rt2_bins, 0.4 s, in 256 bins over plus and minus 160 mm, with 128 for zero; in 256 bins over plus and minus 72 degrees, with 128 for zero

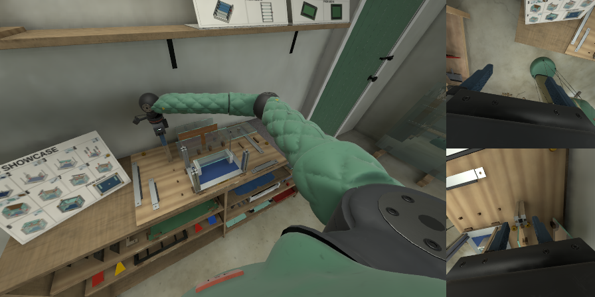R 812 -25 1026, 0 0 -100, 100 0 0, 48. L 495 602 1434, 0 0 -100, 0 -100 0, 110. Base. Head -27 43. Camera 135 -32 1539, 64 -33 -69, -45 -89 1

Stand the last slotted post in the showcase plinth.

0 128 128 105 128 128 128 144 128 128 128 128 128 128 0 128 128 128 128 128
